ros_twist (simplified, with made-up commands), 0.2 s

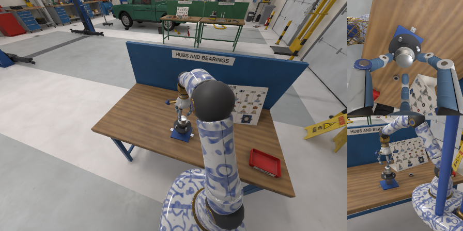R 521 133 208, -1 1 -100, 96 -29 -1, 60, tips 0 -38 146, 32 19 146, -33 19 146. Base. Camera 19 156 759, 67 4 -75, 6 -100 0

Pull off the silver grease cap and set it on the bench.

twist: {linear: {x: 0.003, y: -0.034, z: -0.052}, angular: {x: -0.04, y: -0.04, z: 0.00}}
gripper: {position: 0.059}
thumb: {thumb_x: 0.000, thumb_y: 0.000, thumb_z: 0.000}
index: {index_x: 0.000, index_y: 0.000, index_z: 0.000}
middle: {middle_x: 0.000, middle_y: 0.000, middle_z: 0.000}
cmd_vel: {linear: {x: 0.000, y: 0.000}, angular: {z: 0.00}}
